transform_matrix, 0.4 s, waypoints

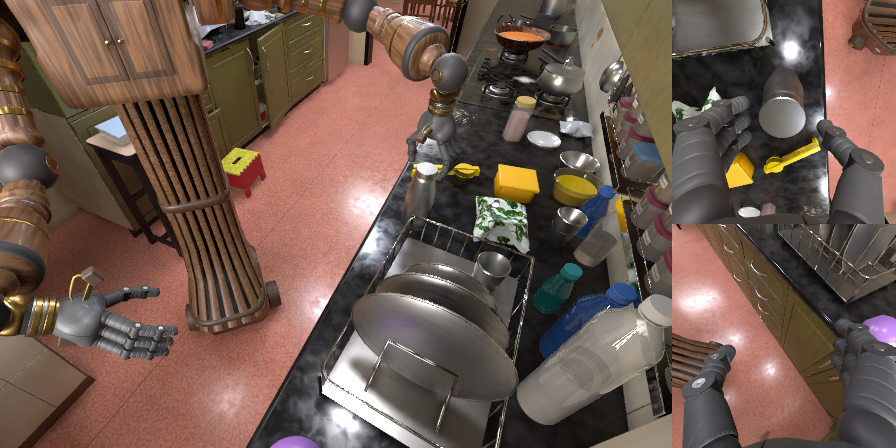R 631 -21 169, -9 79 -60, 96 23 15, 115, tips 0 -68 145, 23 65 147, 0 65 147, -23 65 147. L 424 659 214, 0 1 -100, -88 -48 0, 79, tips 0 49 145, 23 -48 147, 0 -48 147, -23 -47 147. Camera 1033 185 721, -66 24 -71, 33 94 0
right matrix: -0.258 0.961 -0.094 0.631 0.566 0.230 0.791 -0.021 0.783 0.151 -0.604 0.169; gripper: 0.115; thumb: 0.000 -0.068 0.145; index: 0.023 0.065 0.147; middle: 0.000 0.065 0.147; ring: -0.023 0.065 0.147
left matrix: 0.482 -0.876 0.002 0.424 -0.876 -0.482 0.005 0.659 -0.004 -0.005 -1.000 0.214; gripper: 0.079; thumb: 0.000 0.049 0.145; index: 0.023 -0.048 0.147; middle: 0.000 -0.048 0.147; ring: -0.023 -0.047 0.147

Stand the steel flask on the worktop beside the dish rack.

right matrix: -0.257 0.962 -0.092 0.632 0.567 0.227 0.792 -0.020 0.783 0.151 -0.604 0.171; gripper: 0.116; thumb: 0.000 -0.067 0.145; ring: -0.023 0.066 0.146
left matrix: 0.480 -0.876 -0.047 0.437 -0.871 -0.482 0.091 0.637 -0.102 -0.003 -0.995 0.274; middle: 0.000 -0.047 0.147
